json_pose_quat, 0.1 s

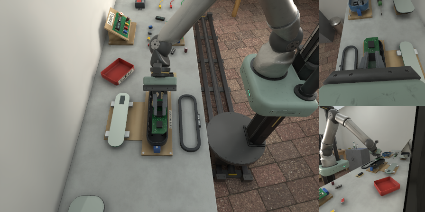R 537 309 109, 0 74 -67, 100 0 0, 19. Camera 533 724 709, 1 -59 -81, -100 -2 0
{"arm": {"position": [0.537, 0.309, 0.109], "rotation": [0.287, -0.646, -0.647, -0.285], "gripper": 0.019}}

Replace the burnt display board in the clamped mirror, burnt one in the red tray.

{"arm": {"position": [0.516, 0.344, 0.110], "gripper": 0.013}}
